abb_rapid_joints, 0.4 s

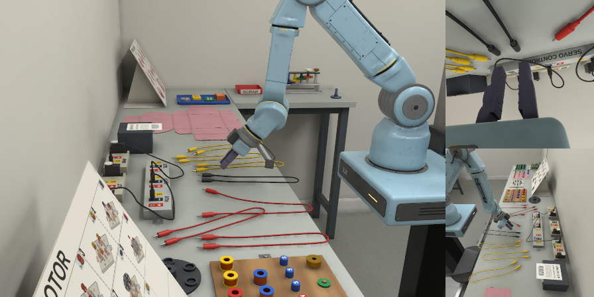R joints 5 40 1 135 15 -38 8, 536 -47 60, 62 -9 -78, 15 99 0, 18. Torso joints 529. Base. Camera 711 1104 511, -14 -93 -33, -99 14 2
MoveAbsJ [5.3,39.6,0.7,134.8,14.7,-38.4,8.3], vmax, fine, tool0;
g_MoveTo 17.7;
Set_torso [528.7];
Set_base [0.0,0.0,0.0];

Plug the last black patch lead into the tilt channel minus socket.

MoveAbsJ [5.8,41.4,0.8,132.4,13.8,-37.6,8.1], vmax, fine, tool0;
Set_base [0.0,0.1,0.0];
